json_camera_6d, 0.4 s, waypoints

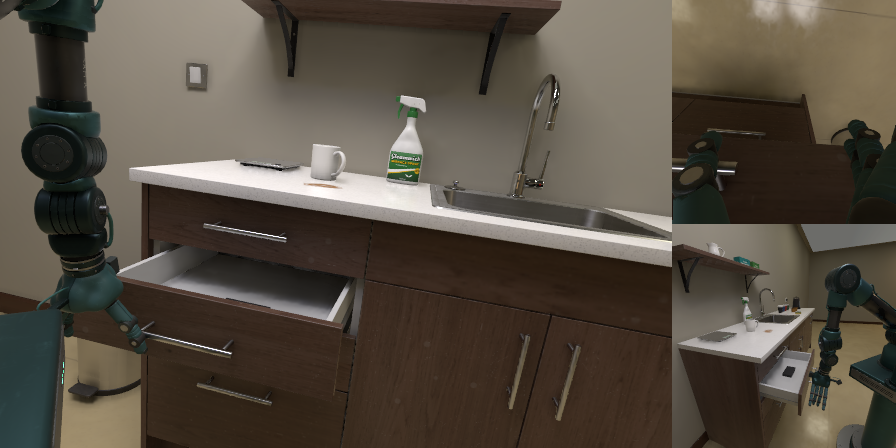R -417 203 690, -8 91 41, -99 -12 8, 126, tips 0 -73 144, 35 103 129, 12 72 147, -12 71 146, -35 103 129. Camera 1043, 12 -97 -22
{"arm": {"position": [-0.417, 0.203, 0.690], "rotation": [-0.120, 0.402, -0.908, -0.989, -0.124, 0.076], "gripper": 0.126, "thumb": [0.000, -0.073, 0.144], "index": [0.035, 0.103, 0.129], "middle": [0.012, 0.072, 0.147], "ring": [-0.012, 0.071, 0.146], "little": [-0.035, 0.103, 0.129]}}

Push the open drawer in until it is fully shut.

{"arm": {"position": [-0.398, 0.188, 0.772], "rotation": [-0.119, 0.541, -0.832, -0.992, -0.104, 0.074], "gripper": 0.126, "thumb": [0.000, -0.075, 0.144], "index": [0.035, 0.103, 0.129], "middle": [0.012, 0.071, 0.147], "ring": [-0.012, 0.071, 0.146], "little": [-0.035, 0.103, 0.129]}}
